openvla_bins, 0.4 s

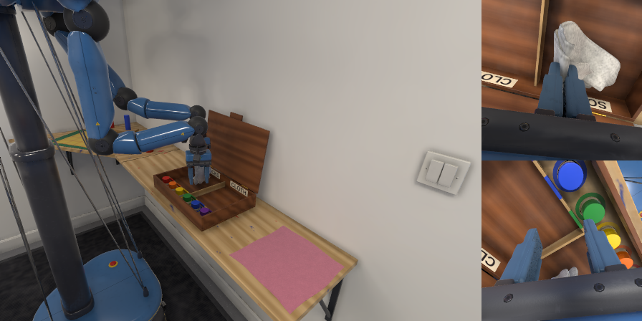R -169 78 1043, -4 91 40, -96 7 -27, 51. L -175 14 1173, 5 95 30, -65 -19 73, 7. Base. Camera 627, 5 -91 -40

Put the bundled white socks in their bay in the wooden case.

128 128 128 128 128 128 139 127 148 136 114 134 116 15 128 128 128
